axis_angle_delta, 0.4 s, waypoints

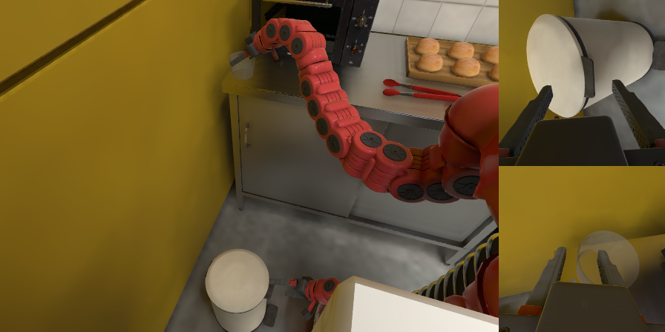R 757 -563 987, 71 -30 -64, -31 -95 10, 42. L 433 -48 404, 73 -9 -67, -68 -1 -74, 80. Camera 406 361 1509, 22 -64 -74, -95 -31 -1

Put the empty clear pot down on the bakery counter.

right position: -3.9 1.8 5.7; rotation: -0.25 0.00 -0.97 2.1; gripper: 8.0
left position: 0.0 0.0 0.0
